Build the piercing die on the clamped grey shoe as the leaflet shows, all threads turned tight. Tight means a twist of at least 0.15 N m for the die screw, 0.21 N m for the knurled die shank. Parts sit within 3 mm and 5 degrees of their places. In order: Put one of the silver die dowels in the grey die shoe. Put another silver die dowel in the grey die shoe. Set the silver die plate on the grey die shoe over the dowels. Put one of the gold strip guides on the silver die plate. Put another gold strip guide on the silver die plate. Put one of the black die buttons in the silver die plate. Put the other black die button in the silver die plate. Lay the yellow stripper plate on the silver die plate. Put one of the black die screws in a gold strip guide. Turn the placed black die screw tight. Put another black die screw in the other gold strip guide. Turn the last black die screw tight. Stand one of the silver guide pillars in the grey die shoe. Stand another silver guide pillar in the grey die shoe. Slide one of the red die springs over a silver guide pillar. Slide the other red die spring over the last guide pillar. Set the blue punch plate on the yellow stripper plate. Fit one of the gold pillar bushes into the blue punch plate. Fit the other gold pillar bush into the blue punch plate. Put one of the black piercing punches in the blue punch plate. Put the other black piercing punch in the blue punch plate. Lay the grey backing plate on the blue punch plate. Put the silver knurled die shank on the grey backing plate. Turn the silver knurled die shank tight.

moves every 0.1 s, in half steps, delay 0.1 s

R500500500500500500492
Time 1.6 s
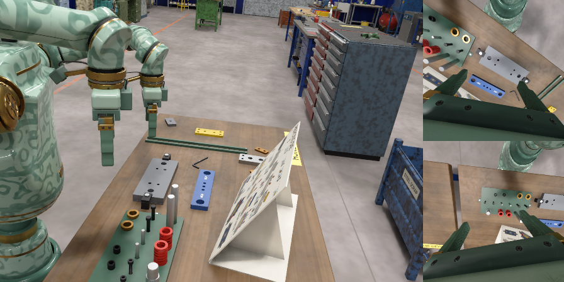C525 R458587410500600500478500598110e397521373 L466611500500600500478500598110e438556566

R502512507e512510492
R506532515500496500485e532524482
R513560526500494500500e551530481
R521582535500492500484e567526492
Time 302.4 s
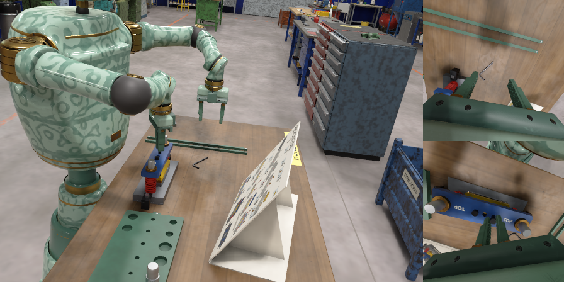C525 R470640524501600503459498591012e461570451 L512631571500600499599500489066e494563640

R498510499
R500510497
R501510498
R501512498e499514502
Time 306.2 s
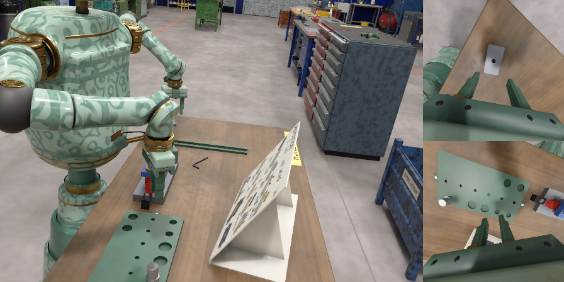C525 R479630440500600501458500591023e415565406 L469656650500600499595500531060e414559670

L485542532
L494526513
L498508503
R500500500
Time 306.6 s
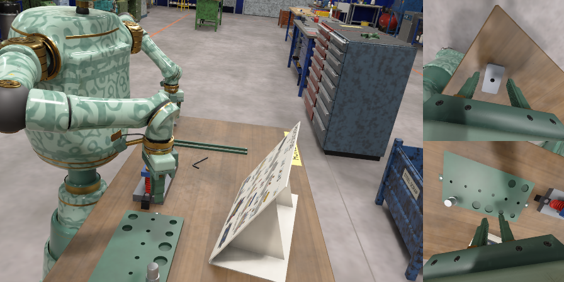C525 R479630439501600500458500591023e414565406 L467662654500600499595500531060e414561670

hold
hold
hold
hold
L505508491
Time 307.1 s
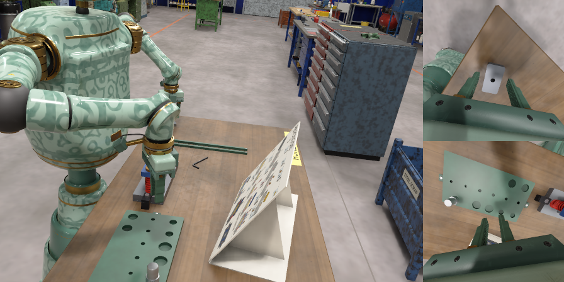C525 R479630439501600500458500591023e415565406 L467662654500600499595500531060e414561670

L508518483503500500500
L506526487e522516505
L502528494e513518503
L500518500
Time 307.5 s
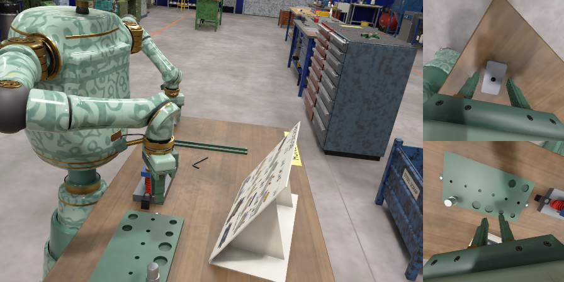C525 R479630439501600500458500591023e415565406 L468667652500600500595500531060e418564671

hold
hold
L500498500500502500460
L499498502500500500460
L497500500500500500460
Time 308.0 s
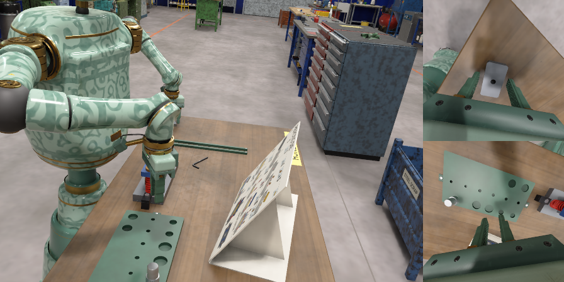C525 R479630439501600500458500591023e415565406 L468668652500600500595500531042e418564671

L498500499500500500490
L500500500500500500490
L500500500500500500490
hold
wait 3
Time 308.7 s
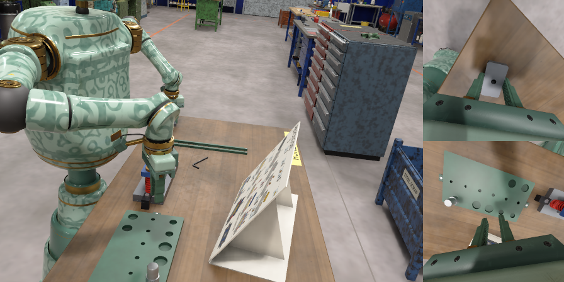C525 R479630439501600500458500591023e415565406 L468668652500600500595500531040e418564671

L505480491
L512460479
L523450452500504500500e512492502
L537450427500510500500e538502504
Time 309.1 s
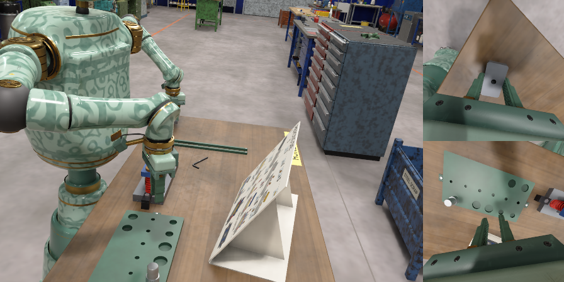C525 R479630439501600500458500591023e415565406 L471661647500600500595500530040e419562671

L545454414500512500500e565504505
L548460410499512502500e580506505
L546462409499510502500e590508500
L545460408500510500500e593510495
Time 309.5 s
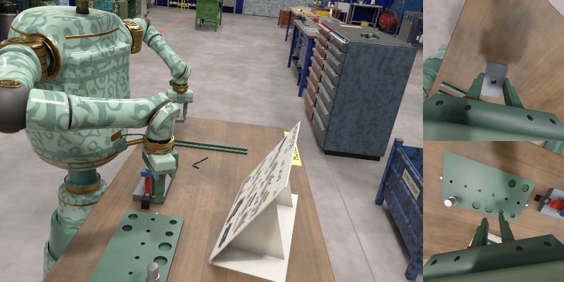C525 R479630439501600500458500591023e415565406 L481652628499600500598500522040e435563672

L539460406498510499500
L533462404498510499500
L524464402500510500500
L517464398500510500500
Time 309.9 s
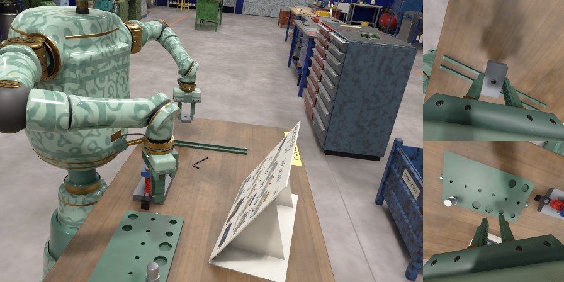C525 R479630439501600500458500591023e415565406 L488646610500600500599500516040e451565669

L507464398498508499500
L499464395497508500500
L494466395499508502500e607496426
L488468396500508500500e604488417
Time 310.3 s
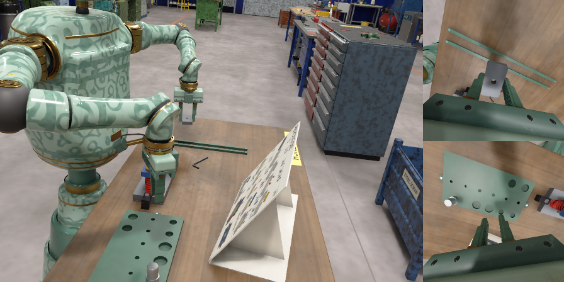C525 R479630439501600500458500591023e415565406 L489638585500600500600500509040e480566655

L484470398500508500500e596482408
L478470399499508502500
L473470399497508500500
L470472400498508499500
